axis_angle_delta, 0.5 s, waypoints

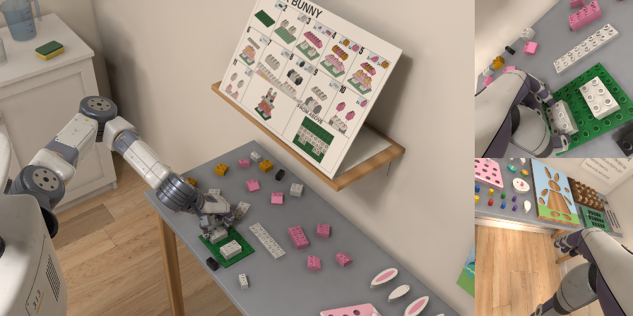R 443 -239 1027, 0 0 -100, 100 0 0, 96, tips 15 -12 123, 21 106 124, 4 106 125, -13 107 122, -28 104 102. L 452 353 827, 0 -1 -100, -85 -53 0, 28, tips 15 -15 124, 15 -72 125, 6 -45 63, -10 -42 56, -22 -42 51. Base. Camera 449 -612 1944, 4 75 -66, 100 -6 0

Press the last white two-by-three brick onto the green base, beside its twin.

right position: 0.2 0.1 0.1; rotation: -0.96 0.25 0.14 0.1
left position: 1.0 -0.1 2.0; rotation: 0.59 -0.16 -0.79 0.8; gripper: 4.3; thumb: 0.0 0.8 0.0; index: 0.0 -1.2 0.0; middle: 0.0 0.1 0.7; ring: 0.0 0.1 0.4; little: 0.0 0.2 0.3
base: 0.0 0.0 0.0
